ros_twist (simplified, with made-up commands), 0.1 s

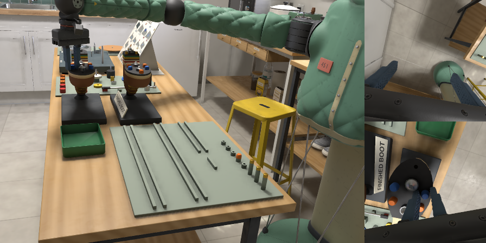R 927 -414 994, 0 0 -100, 94 34 0, 22. L 564 563 1156, 0 0 -100, 0 -100 0, 110. Base. Camera 1142 788 1306, -44 -81 -39, -89 45 7

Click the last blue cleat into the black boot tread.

right_twist: {linear: {x: -0.004, y: -0.001, z: 0.027}, angular: {x: 0.00, y: 0.00, z: 0.00}}
right_gripper: {position: 0.030}
left_twist: {linear: {x: 0.000, y: 0.000, z: 0.000}, angular: {x: 0.00, y: 0.00, z: 0.00}}
left_gripper: {position: 0.110}
cmd_vel: {linear: {x: 0.000, y: 0.000}, angular: {z: 0.00}}
